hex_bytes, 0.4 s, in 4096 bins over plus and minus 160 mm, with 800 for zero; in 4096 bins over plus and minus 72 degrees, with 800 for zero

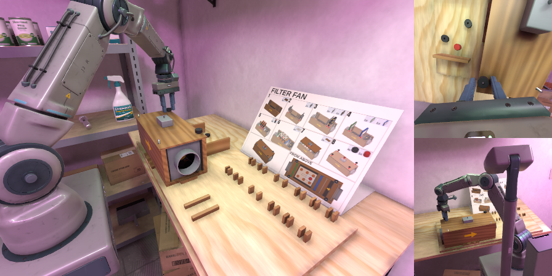R -185 243 851, 0 100 0, -71 0 -70, 35. Base. Camera 416, -2 42 91, 100 4 0

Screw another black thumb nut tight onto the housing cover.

8018077F38007FD2B7AE1800800800
